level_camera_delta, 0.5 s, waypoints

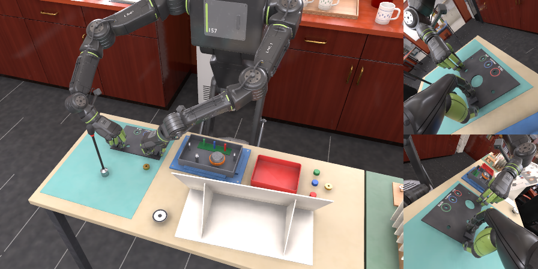R -356 967 965, 2 100 6, 95 0 -32, 25, tips 15 27 125, 24 67 125, 6 67 126, -10 40 63, -21 39 56. L -195 968 910, 2 100 6, 95 0 -32, 26, tips 15 -27 125, 24 -67 126, 6 -70 125, -10 -42 62, -22 -40 56. Base. Camera 1789, -1 69 72, 100 2 0

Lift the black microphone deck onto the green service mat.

R501500500500500500499t500499500i500500500m500500500r500500503l500500503 L501500501500500500498t500500500i500499500m500503500r500501503l500500503 B500500500
